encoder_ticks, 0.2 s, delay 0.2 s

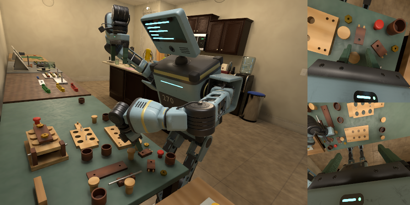R joints 146 31 -78 93 -57 115 -107, 407 -146 437, 0 0 -100, 0 -100 0, 110. L joints 110 22 -99 88 -67 92 -116, 424 83 68, -47 0 -88, 1 100 0, 43. Torso joints 435. Base. Camera 831 620 512, -64 -71 -31, -76 64 10
3713,2400,1166,3107,1398,3360,830,110,3302,2296,924,3051,1281,3090,733,43,435,0,0,2048

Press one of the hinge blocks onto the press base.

3714,2400,1166,3107,1398,3361,830,110,3275,2305,905,3084,1256,3051,753,43,435,0,0,2048
